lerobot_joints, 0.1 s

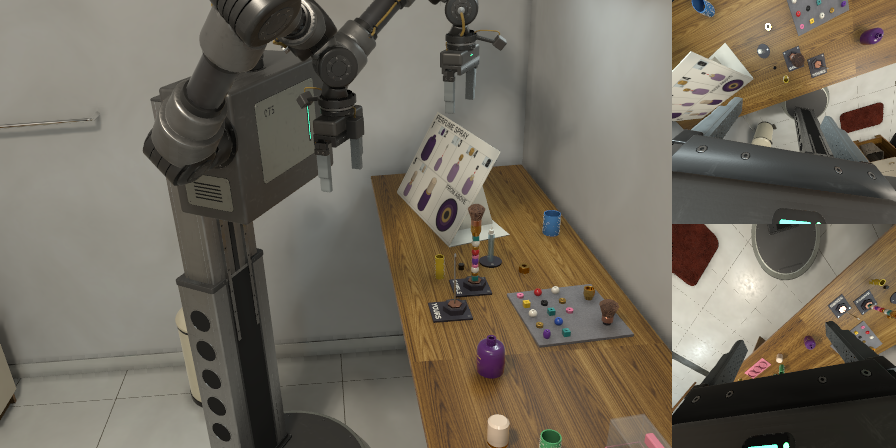R joints 137 15 -95 137 -58 35 -139, 305 -85 440, 0 0 -100, 0 100 0, 110. L joints 150 46 -123 126 -79 40 -21, 391 331 472, 0 0 -100, -4 -100 0, 110. Torso joints 836. Base. Camera 895 -1098 907, -46 77 -44, 87 49 -7
{"right_j1.pos": 137.4, "right_j2.pos": 14.8, "right_j3.pos": -95.0, "right_j4.pos": 137.0, "right_j5.pos": -57.9, "right_j6.pos": 35.3, "right_j7.pos": -139.4, "right_grip.pos": 100, "left_j1.pos": 150.4, "left_j2.pos": 46.5, "left_j3.pos": -123.1, "left_j4.pos": 126.4, "left_j5.pos": -78.7, "left_j6.pos": 39.5, "left_j7.pos": -20.5, "left_grip.pos": 100, "t1.pos": 835.7, "forward.pos": 0.0, "left.pos": 0.0, "turn_left.pos": 0.0}

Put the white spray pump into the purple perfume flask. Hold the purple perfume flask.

{"right_j1.pos": 137.6, "right_j2.pos": 14.7, "right_j3.pos": -94.7, "right_j4.pos": 137.4, "right_j5.pos": -57.7, "right_j6.pos": 35.4, "right_j7.pos": -138.7, "right_grip.pos": 100, "left_j1.pos": 150.7, "left_j2.pos": 46.7, "left_j3.pos": -122.9, "left_j4.pos": 127.0, "left_j5.pos": -78.8, "left_j6.pos": 39.7, "left_j7.pos": -20.1, "left_grip.pos": 100, "t1.pos": 835.7, "forward.pos": 47.7, "left.pos": -0.1, "turn_left.pos": -0.4}
